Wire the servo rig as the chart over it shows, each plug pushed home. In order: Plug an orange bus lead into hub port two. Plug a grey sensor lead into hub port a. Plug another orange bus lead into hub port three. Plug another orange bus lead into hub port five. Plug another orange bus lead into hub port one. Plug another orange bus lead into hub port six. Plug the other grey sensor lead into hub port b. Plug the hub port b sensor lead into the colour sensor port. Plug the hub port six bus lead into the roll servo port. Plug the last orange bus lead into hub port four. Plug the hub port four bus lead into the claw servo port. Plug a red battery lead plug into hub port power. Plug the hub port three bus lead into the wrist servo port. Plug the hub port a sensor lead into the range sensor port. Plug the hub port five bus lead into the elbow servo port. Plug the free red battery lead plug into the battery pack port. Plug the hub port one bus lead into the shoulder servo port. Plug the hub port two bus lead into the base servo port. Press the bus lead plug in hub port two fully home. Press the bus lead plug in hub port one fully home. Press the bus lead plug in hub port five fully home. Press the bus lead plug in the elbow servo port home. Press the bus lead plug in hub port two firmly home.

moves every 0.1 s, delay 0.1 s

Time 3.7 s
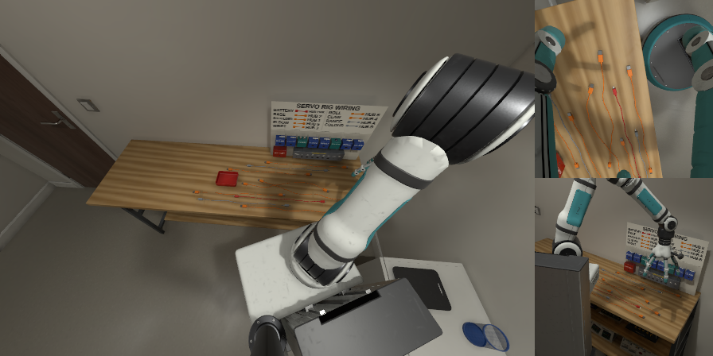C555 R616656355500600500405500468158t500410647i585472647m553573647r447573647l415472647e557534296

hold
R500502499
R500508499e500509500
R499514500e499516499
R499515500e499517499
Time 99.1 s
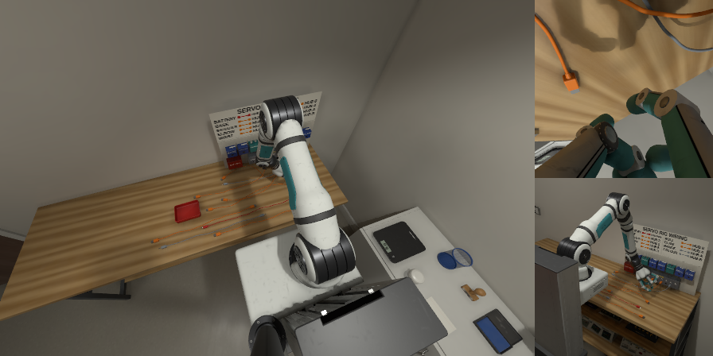C556 R537716407562576520572435522038t500528600i517494647m516522608r485520607l483494647e512577350

R507503483499531500500
R507505485499528500500
R506508488500523500500
R505509492500516500500
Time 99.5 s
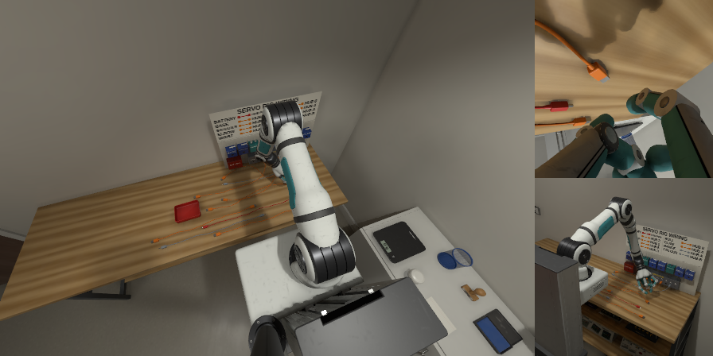C556 R539718399565576491575435490038t500528600i517494647m516522608r485520607l483494647e513583353

R503509495500509500500
R502507497500504500500
R501504499
hold
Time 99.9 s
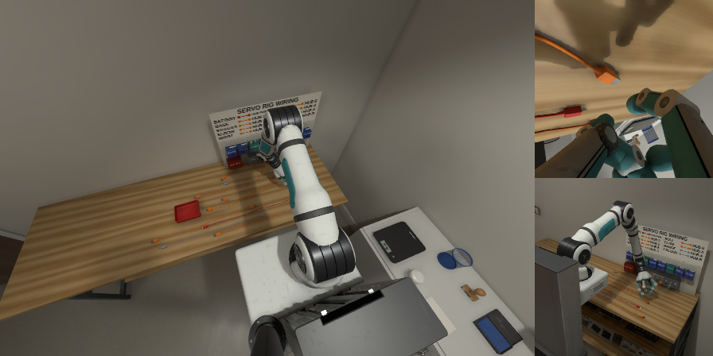C556 R540721397563575483573434481038t500528600i517494647m516522608r485520607l483494647e515587355

R501500499500500500500
R501499499
hold
R501502500
R502506499500499500500
R502511499500498500500
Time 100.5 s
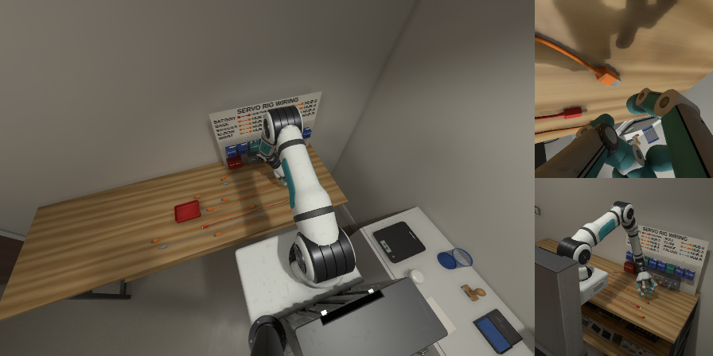C556 R540722397564575483573434481038t500528600i517494647m516522608r485520607l483494647e515588356

R502514499500498500500
R501516498500498500500
R501516498
R501514499501499500500
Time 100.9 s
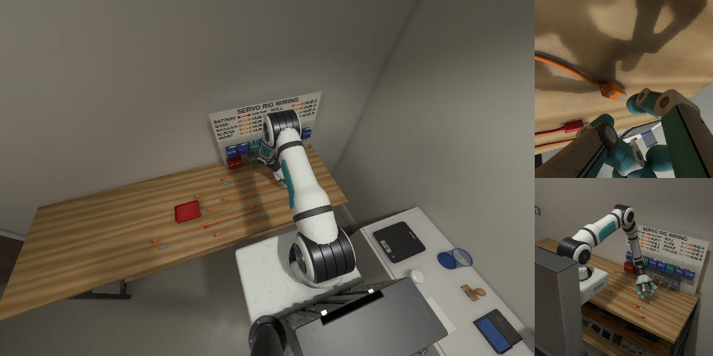C556 R540728397564575485573434483038t500528600i517494647m516522608r485520607l483494647e514593357

R501510500
R501507499
R501504499
hold
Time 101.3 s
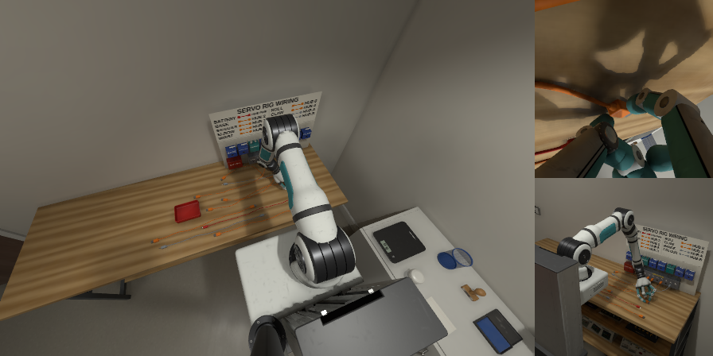C556 R540733397564575486573434483038t500528600i517494647m516522608r485520607l483494647e514597358

hold
R501500499i494502500
Ri491503497l509503496
Ri490503496
Ri488503494l508503497
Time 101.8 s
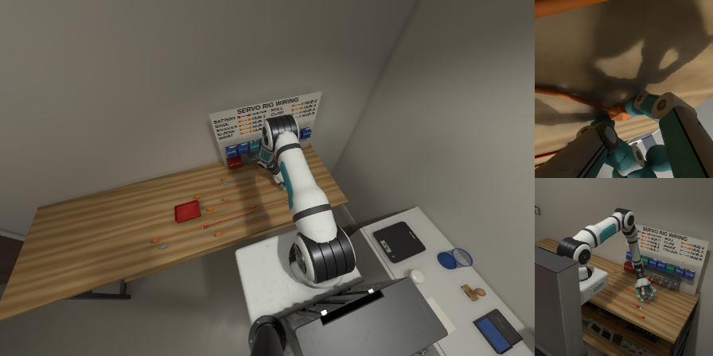C556 R540734397564575486573434483038t500528600i514496647m516522608r485520607l484495646e514597358

Ri487503493
Ri488502493l507501497
Ri491501494l509501496
Ri492500495l510501495
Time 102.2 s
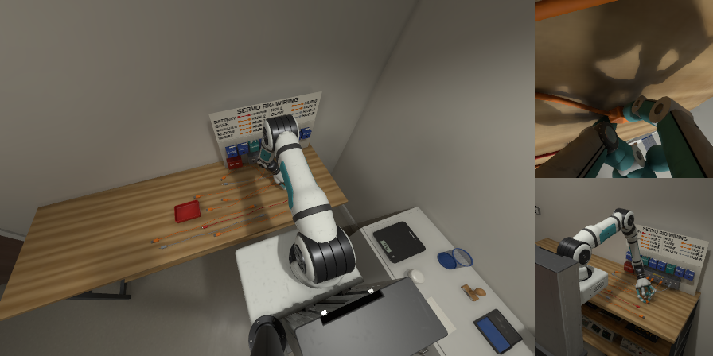C556 R540734397564575486573434483038t500528600i510498645m516522608r485520607l484497647e514597358

Ri493500496
hold
hold
R501496499
